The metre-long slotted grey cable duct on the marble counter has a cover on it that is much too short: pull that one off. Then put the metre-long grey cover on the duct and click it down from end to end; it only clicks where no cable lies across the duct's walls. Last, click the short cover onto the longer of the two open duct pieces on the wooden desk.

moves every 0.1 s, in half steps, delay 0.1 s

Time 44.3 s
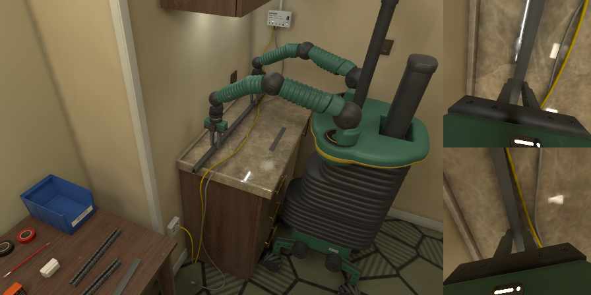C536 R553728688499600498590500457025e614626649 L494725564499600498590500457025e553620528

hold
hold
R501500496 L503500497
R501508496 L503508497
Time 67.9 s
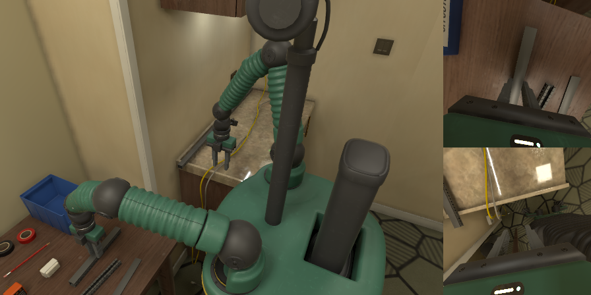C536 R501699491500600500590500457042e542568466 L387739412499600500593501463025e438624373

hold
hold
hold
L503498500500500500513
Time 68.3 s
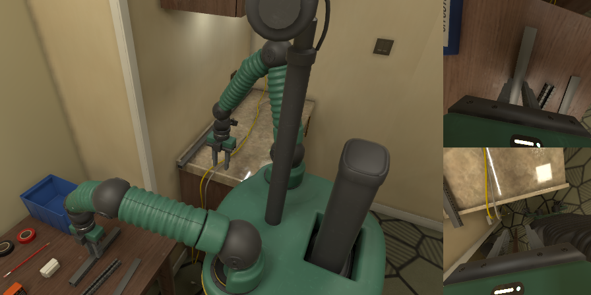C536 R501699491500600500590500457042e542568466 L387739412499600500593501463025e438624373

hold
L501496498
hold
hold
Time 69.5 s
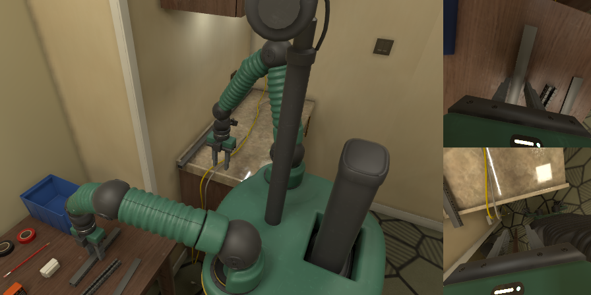C536 R501699491500600500590500457042e542568466 L388741411500600500593500463032e438626373

hold
hold
hold
L501496498500500500510
hold
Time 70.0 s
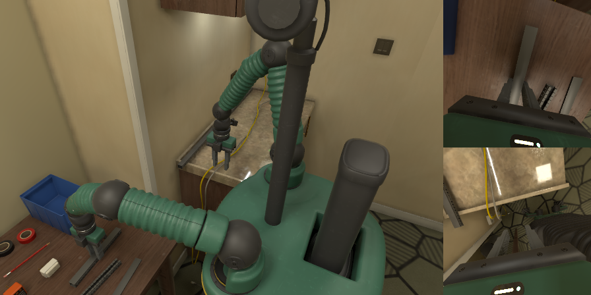C536 R501699491500600500590500457042e542568466 L388741411500600500593500463025e438626373

hold
L503498500
L503494500
L501476498
L501462498
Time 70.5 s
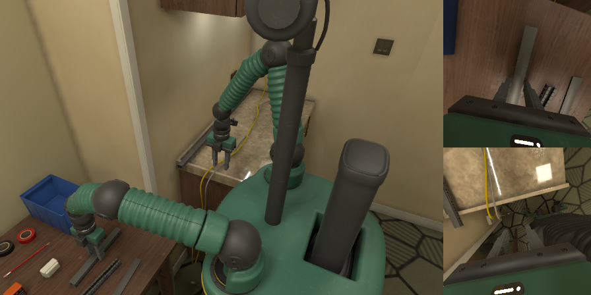C536 R501699491500600500590500457042e542568466 L388740411500600500593500463035e438625373

L503470500
hold
hold
L501498498
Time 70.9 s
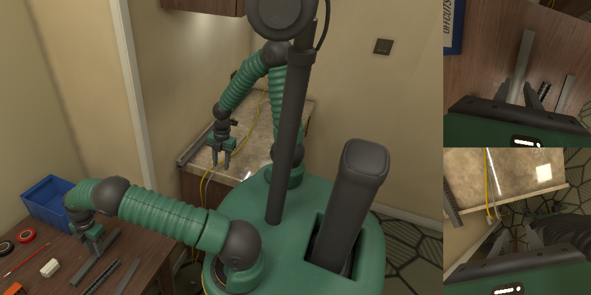C536 R501699491500600500590500457042e542568466 L388736412500600500593500463035e439622372

L501498498500500500465
hold
hold
L501496498
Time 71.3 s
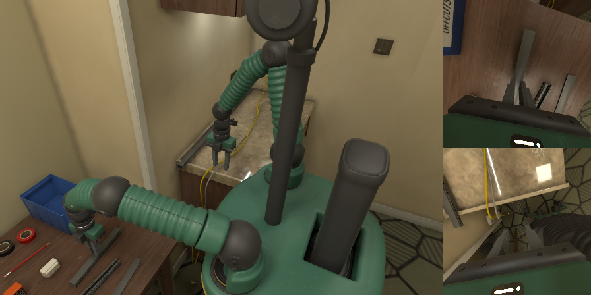C536 R501699491500600500590500457042e542568466 L388736412500600500593500463005e439622372

hold
L501500498
L501508498
L501512498
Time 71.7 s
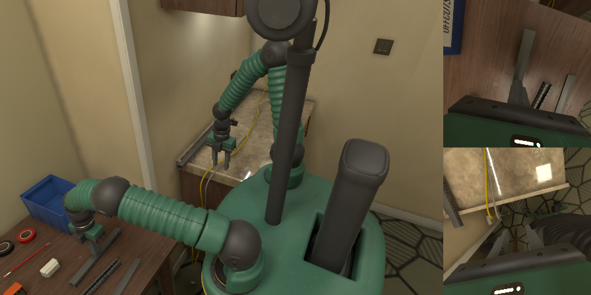C536 R501699491500600500590500457042e542568466 L388736411500600500593500463000e439622372

L501512498
L501512498
L503512500
L503516500
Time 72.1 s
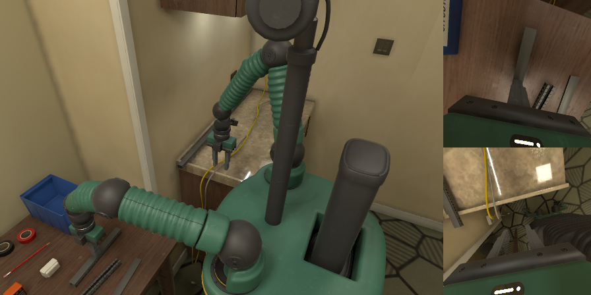C536 R501699491500600500590500457042e542568466 L388738411500600500593500463000e438624373

L503522500
L503524500
hold
L497502500500500500510
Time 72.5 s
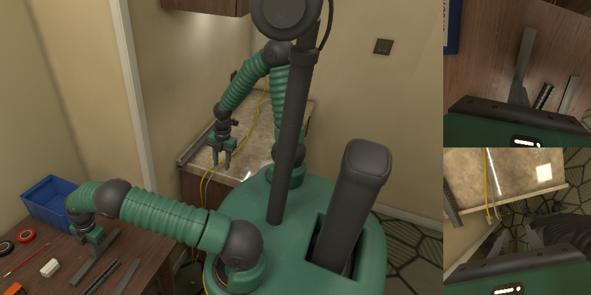C536 R502699491500600500590500457042e541568467 L388739411499600500593501463000e438625373

L497500500500500500505
hold
hold
hold
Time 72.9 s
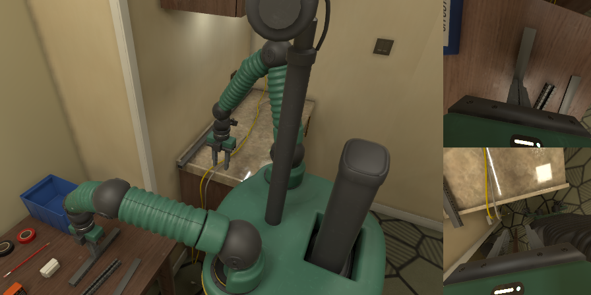C536 R501699491500600500590500457042e541568466 L387739411500600500593500463000e438625373

L503476500500500500506
L504452498500500500510
L515434494
L530432486500500500516
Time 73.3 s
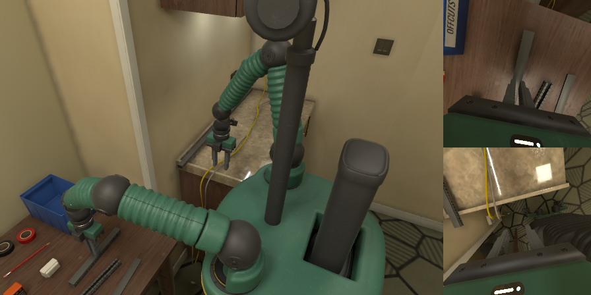C536 R501699491500600500590500457042e542568466 L387733411499600500593501463010e439621372

L548430480
L562432476501500498519
L566432474
L569432474500500497520
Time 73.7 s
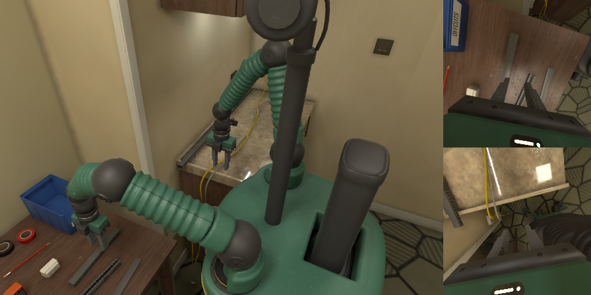C536 R501699491500600500590500457042e542568466 L397719407499600501593501463043e445605368

L570432473
L565438476
L541460485
L516484493
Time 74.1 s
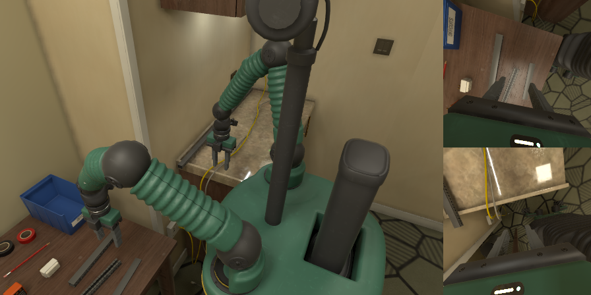C536 R501699491500600500590500457042e542568466 L411706402499600501593501463060e455589362

hold
hold
hold
hold
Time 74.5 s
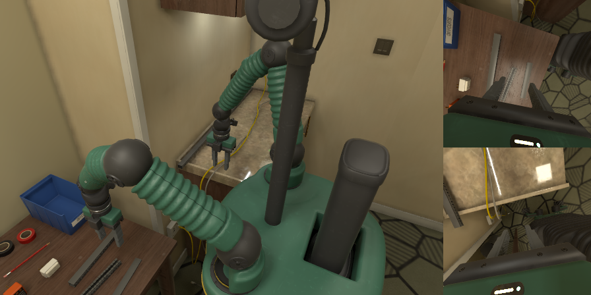C536 R501699491500600500590500457042e542568466 L411706402500600500593500463060e457587362

hold
hold
hold
hold
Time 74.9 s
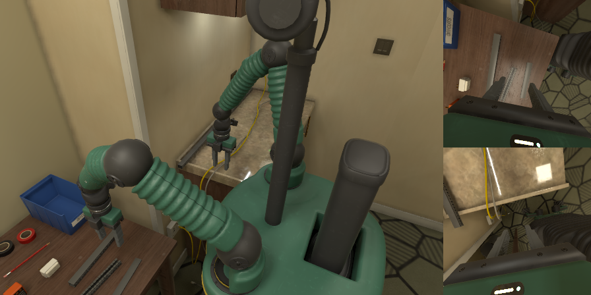C536 R501699491500600500590500457042e542568466 L411706402500600500593500463060e456587362

hold
hold
hold
hold
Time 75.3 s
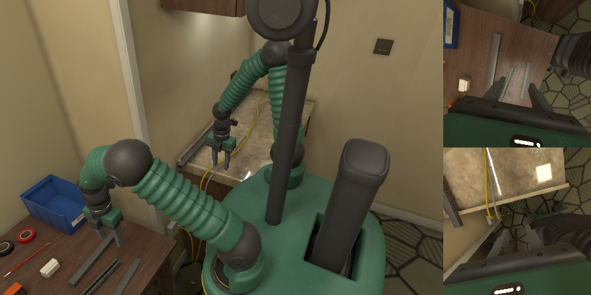C536 R501699491500600500590500457042e542568466 L411706402500600500593500463060e456587362

hold
hold
hold
hold
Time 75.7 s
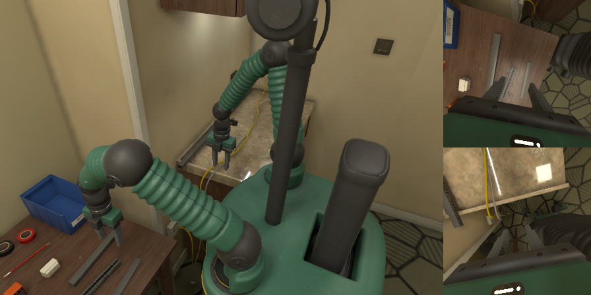C536 R501699491500600500590500457042e542568466 L411706402500600500593500463060e456587362

done
